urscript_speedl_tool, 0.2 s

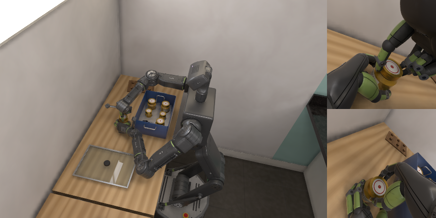R -172 1257 1257, 0 100 0, 6 0 100, 51, tips 15 13 124, 23 80 125, 6 79 125, -10 43 56, -22 42 51. L -173 1307 1256, 1 44 90, 100 -1 -1, 61, tips 14 -11 124, 24 -86 125, 7 -87 126, -10 -43 56, -22 -42 51. Base. Camera 1348, 6 68 73, 100 -9 0

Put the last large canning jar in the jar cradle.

speedl(in_tool([-0.003, 0.000, 0.003, -0.03, -0.01, -0.38]), a=5) # right
rq_move(161) # right
set_thumb([0.000, 0.000, 0.000]) # right
set_index([0.000, 0.000, 0.000]) # right
set_middle([0.000, 0.000, 0.000]) # right
set_ring([0.000, 0.000, 0.000]) # right
set_little([0.000, 0.000, 0.000]) # right
speedl(in_tool([0.000, 0.000, 0.000, 0.00, 0.00, 0.00]), a=5) # left
rq_move(91) # left
set_thumb([-0.014, 0.107, 0.013]) # left
set_index([0.006, -0.073, 0.005]) # left
set_middle([0.002, -0.072, 0.012]) # left
set_ring([0.000, 0.000, 0.000]) # left
set_little([0.000, 0.000, 0.000]) # left
set_base([0.000, 0.000, 0.00])
